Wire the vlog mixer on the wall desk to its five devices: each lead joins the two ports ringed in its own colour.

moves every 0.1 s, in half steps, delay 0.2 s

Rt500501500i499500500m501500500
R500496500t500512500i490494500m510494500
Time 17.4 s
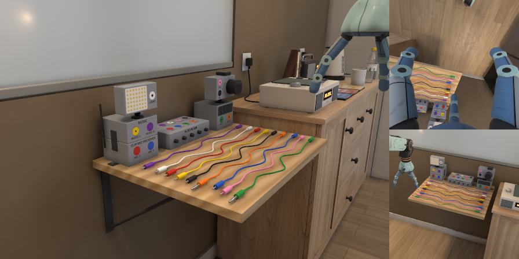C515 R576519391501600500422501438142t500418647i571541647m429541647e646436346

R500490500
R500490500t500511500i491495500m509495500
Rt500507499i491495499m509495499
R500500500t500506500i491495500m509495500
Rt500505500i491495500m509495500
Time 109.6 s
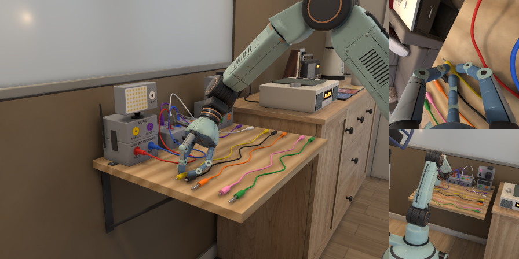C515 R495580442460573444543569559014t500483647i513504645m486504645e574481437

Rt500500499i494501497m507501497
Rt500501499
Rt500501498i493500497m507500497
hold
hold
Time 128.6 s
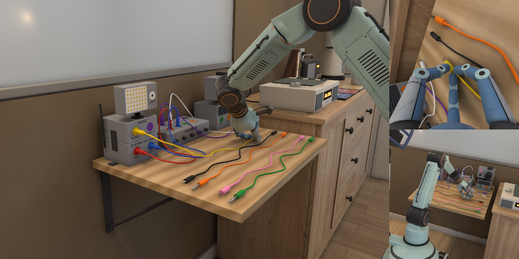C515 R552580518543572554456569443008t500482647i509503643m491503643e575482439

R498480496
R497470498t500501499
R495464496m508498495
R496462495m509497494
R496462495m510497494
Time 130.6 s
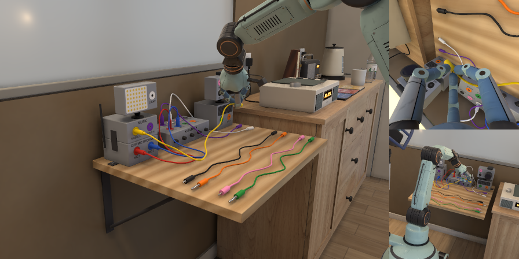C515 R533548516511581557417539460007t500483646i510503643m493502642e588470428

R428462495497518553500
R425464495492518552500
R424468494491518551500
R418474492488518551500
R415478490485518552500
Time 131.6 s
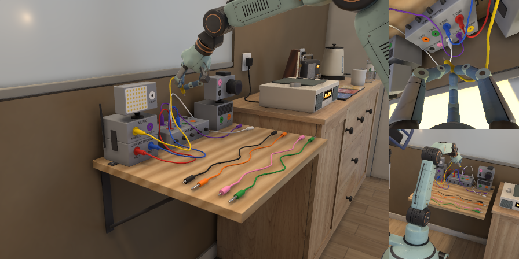C515 R490533512456575550413451496007t500483646i510503643m493502642e585472429

R429552488472518534500
R455566493473518525500
R477568497479514514500
R489562501486508505500
R496544502493502499500
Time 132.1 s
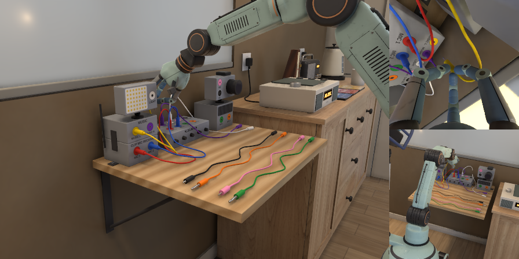C515 R469543508439568541437427526007t500483646i510503643m493502642e575479434

R499528502497500498500
R500516503
R499508502
R500504500
hold
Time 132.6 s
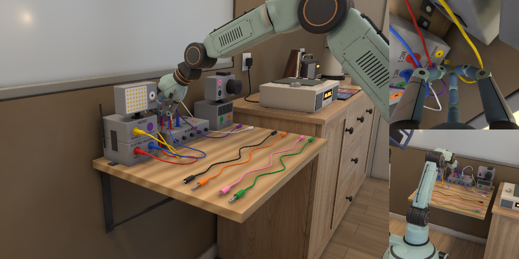C515 R467553509440570539439429534006t500484646i510503643m493502642e572483437

hold
hold
R503508500498500499500
R504514498497500498500
R502516501497500498500
R500514503
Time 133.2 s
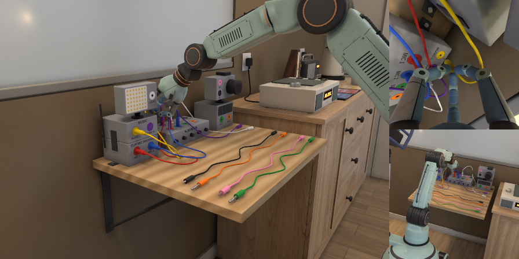C515 R467555508441571538438429534006t500484646i510503643m493502642e571483437

R499512504
R499512504
R500514503500502500500
R503512500
R501512498
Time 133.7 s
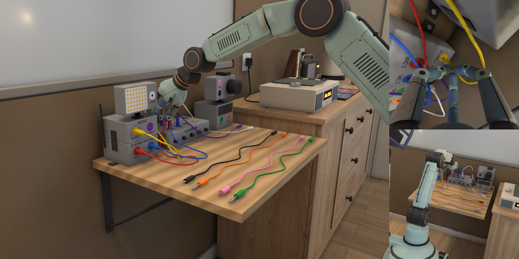C515 R467558509442572538437431535006t500485646i510503643m493502642e570485438

R500514500
hold
hold
hold
R500510500
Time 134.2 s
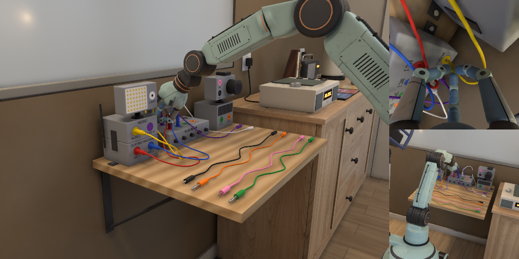C515 R467560509442572538438430536007t500484646i510504644m493504643e570485438

R501514498
R501516498
R501518498
R500522500
R500524500
R500526500
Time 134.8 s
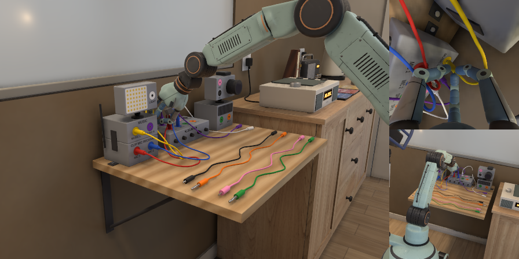C515 R468560509441571539438430536008t500484646i510506644m492506643e570485438

R498526499
R497526500m507494496
hold
hold
hold
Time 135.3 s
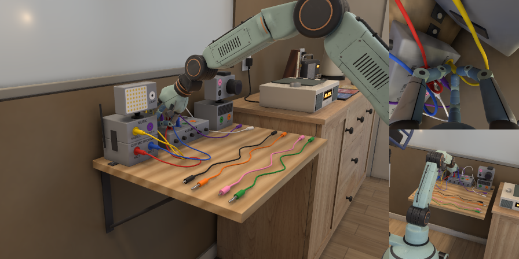C515 R468562508441571539438430535010t500485646i509508644m492507644e570485438

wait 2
R500510500498500499500t500498501i507500503m492501503
R500498500500500500500i508500504m491501504
R504478498502498501500i509500504m490502504
R505452496506496502500t500498501m495501502
R507424501516488495500i500501500m500501500
R511408509526478482500i498500499m502500499
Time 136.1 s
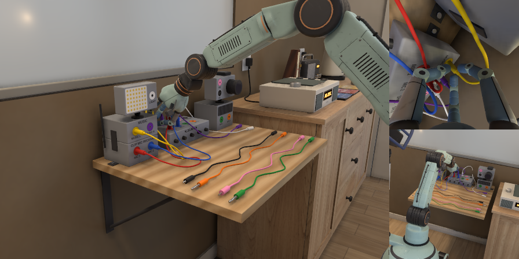C515 R468561508441571539438429535019t500483646i516508647m484508647e571484438

R543410523534472466500i497500499
R577428537538470451500t500501500
R603456544534470440500
R615486544528472431500
R617512542522476426500
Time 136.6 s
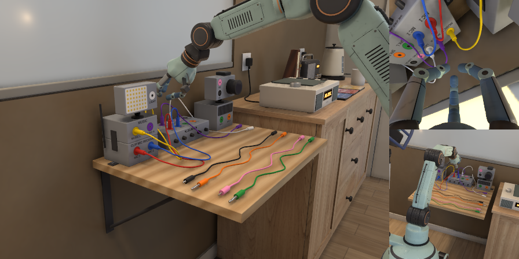C515 R478539513449573545419441503019t500482647i515508647m484509647e578477434

R615530541516478424500
R611546540508478421500
R606556539502478418500
R596564539497480419500
R593572539492482418500
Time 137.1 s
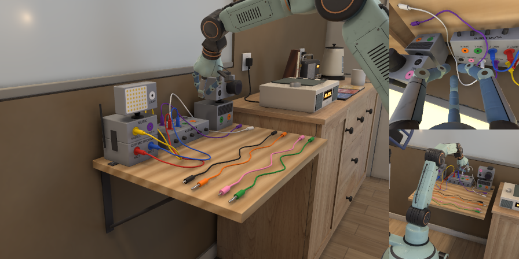C515 R508541524487584552403500476018t500483647i515508647m485509646e580477436

R583574536489486426500
R571574535487490435500
R554570532490496451500
R539562528492500468500
R524542518495502486500
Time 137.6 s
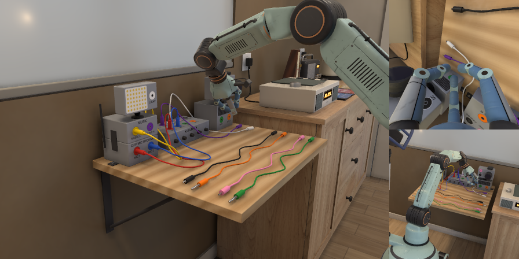C515 R536560535542577548435562457018t500483647i515508647m485509646e570490447

R514526511498502496500
R507516508
R502508504
hold
hold
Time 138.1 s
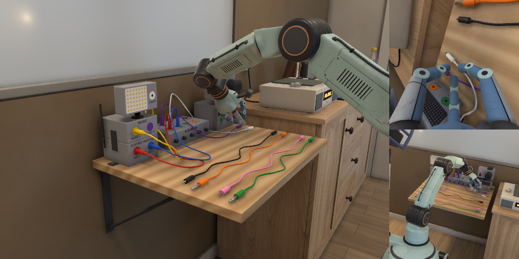C515 R543570540553572544444569454018t500483647i515508647m485509646e567499453

R500500500
hold
R502502501
R509508507
R519514515501498498500
R524520521503496500500
R524526521502496501500
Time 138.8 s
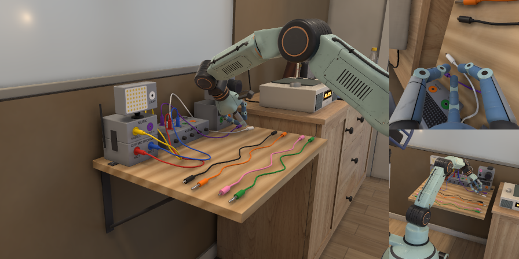C515 R544572541553572545445569454018t500483647i515508647m485509646e567499454

R519526517500498500500
R513526513498500499500
R508524506
R503518502498500499500
Ri501502501
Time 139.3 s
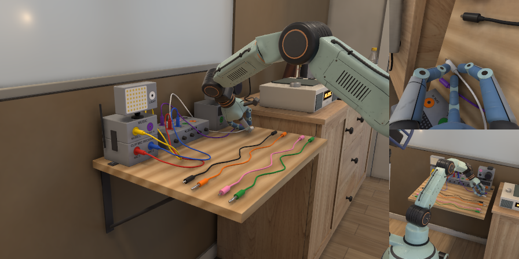C515 R549578545553572546446570453018t500483647i515508647m485509646e568500456

R502510501m500503502
Ri501505501m500505502
Ri501506502
Ri491498499m509498499
Ri487496493m513496493
hold
Ri494500496m506500496
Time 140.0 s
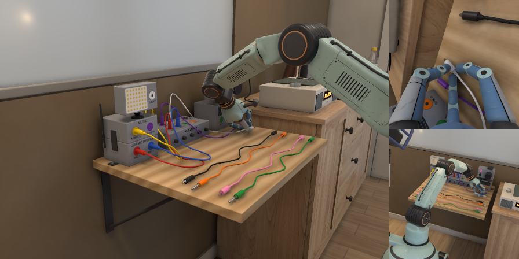C515 R549579545553572545446570453014t500483647i513504645m487504645e568501457

Rt500500499i495501498m506501498
Rm507501497
Rt500499498i496501498m507500497
hold
Rt500500501
hold
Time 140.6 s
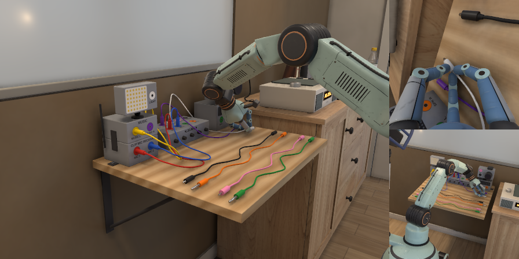C515 R550580546553572545446570453008t500482646i509502643m491502643e568502457

Rm507500497
Rt500501500m508499496
Rt500502500m509498495
Rt500502499m510498494
R498492499
R497482498
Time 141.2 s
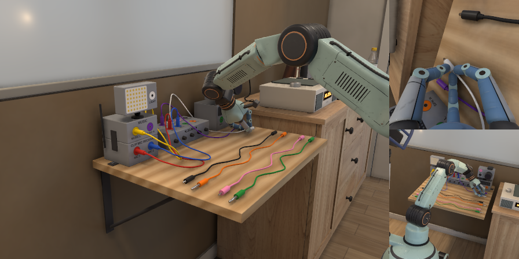C515 R549580546553572545446570453008t500483647i509502643m492502643e568502457

R497470498t500499500
R497464498i492498496
R495460496i490497495m509498495
R495462496i490497494m509498494
R497476498m510498494
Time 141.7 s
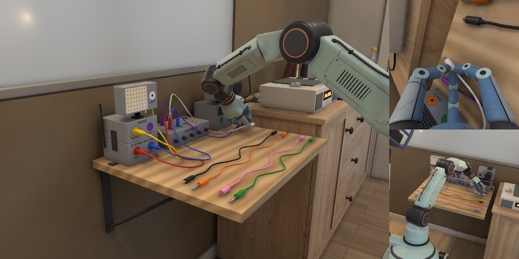C515 R549575545553572545446570453006t500483646i511503643m494501641e569500456

hold
hold
hold
R495476494502498501500
R486454482502492504500
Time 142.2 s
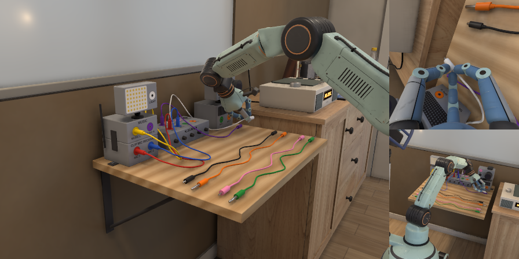C515 R548569545553572545446570453006t500482646i510502643m494500641e569498455

R473448459496476502500
R459454438491462498500
R451456426488452496500
R448460424488448496500
R447462421488446496500
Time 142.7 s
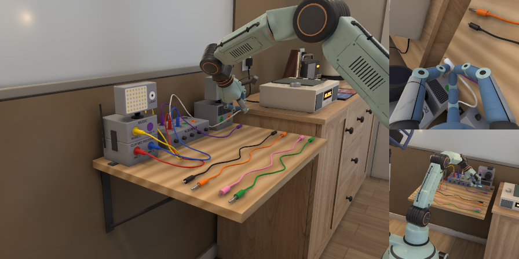C515 R541558534542574553458568440007t500482646i510502643m494500641e573487446

R447462418490444497500
R447464421492444497500
R447466421495444496500
R447470421495446496500
R447470418497444498500
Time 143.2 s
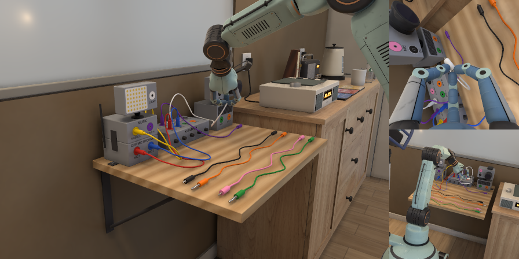C515 R527549515517577561494563422006t500482646i510502643m494500641e583473429

R448470420500444497500
R447472418501442498500
R444474419503444500500
R444474419506444499500
R442476418506444499500
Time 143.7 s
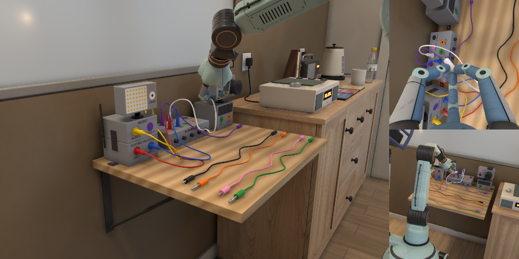C515 R510540490483577561541562433006t500482646i510502643m494500641e594466419

R441478419507444501500
R442482428507450501500
R442486438507458501500
R441494462506472502500
R447504490503486502500
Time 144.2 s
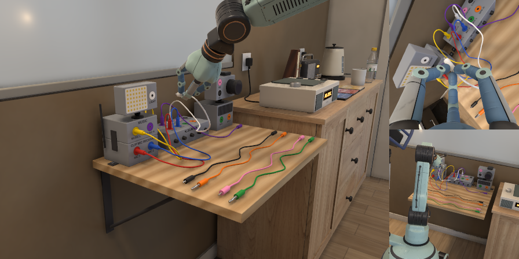C515 R495535470458574552566565463006t500482646i510502643m494500641e601463415

R461508508
R477506513
R490502510
R494502505
hold
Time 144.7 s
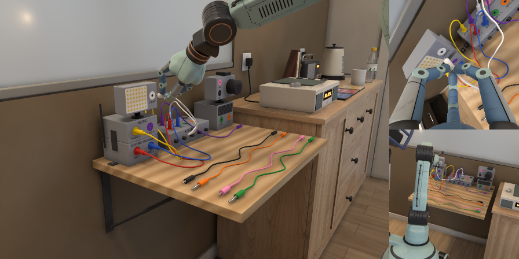C515 R482535467450572548570566474006t500482646i510502643m494500641e594465416

hold
hold
hold
R498500506499502504500
R494502511498504506500
R491504511
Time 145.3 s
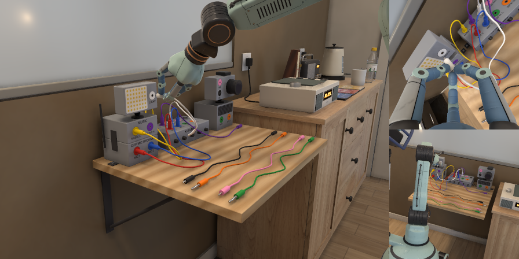C515 R482535467450572548570566474006t500482646i510502643m494500641e593465417

R489504507
R491504505
R492504504
R492502504501500498500
R494498505
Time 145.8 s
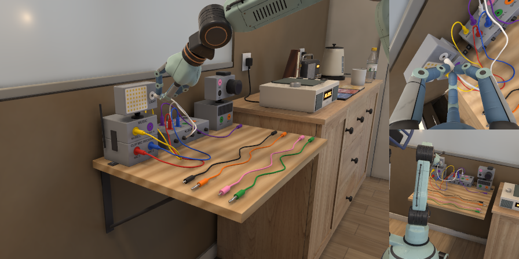C515 R479536469449571548568568472006t500482646i510502643m494500641e591466417

R492496507503500500500
R492498507503500500500
hold
hold
hold
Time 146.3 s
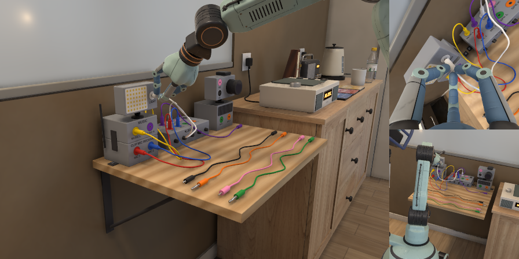C515 R478535470450571549569568473007t500482646i511503643m494502641e589467418

hold
R492500507
R489498507
R488498509
R487500510
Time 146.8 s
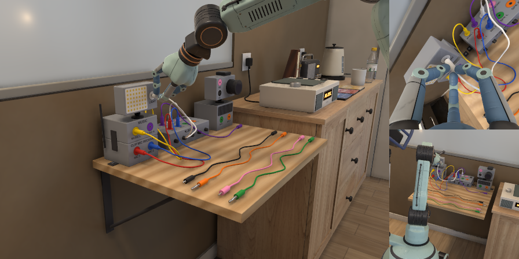C515 R478535470450571549569567473007t500482646i511504643m494502641e589467418

R486502512
R487502510
R486502512
R485502513
hold
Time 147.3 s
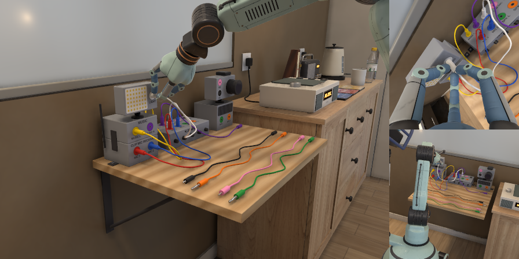C515 R476535471450571549569567473009t500482646i511506643m494505641e587468418

Ri491494495
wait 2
R494504505t500503499i502500501m493500504
R501500498t500506498i499498500m496499503
R515490487
R533484480i498498500m500499501
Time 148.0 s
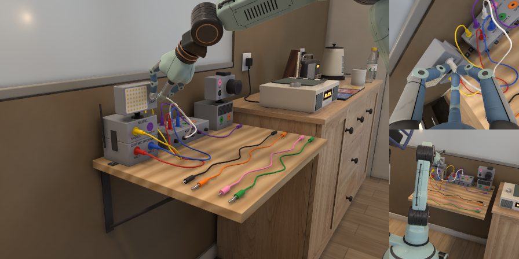C515 R476534471450571549569567473010t500482646i511508644m494507641e587468418

R556488500498506499500t500496502i504502503m495503503
R570502531496518499500i504502503
R574520565493536499500
R571532588489550501500
R570540599489558501500
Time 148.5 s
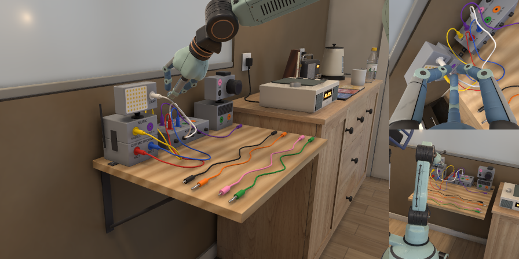C515 R487533472453571552567567468014t500485646i513508646m488507646e596464416

R570542599492562504500
R570546602495564504500
R569550601496562505500
R567552600498560506500
R567554600501562506500
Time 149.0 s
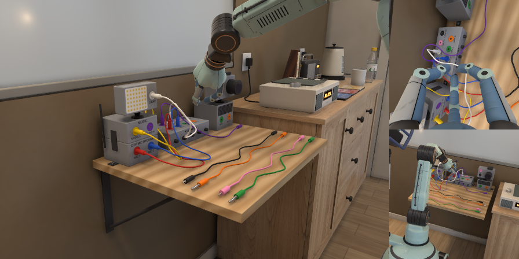C515 R508543498481576563538565434017t500483647i514508647m486509647e591467421

R566556601505562506500
R565558599507560508500
R561554591507556508500
R555552583508550506500
R543546569508536503500
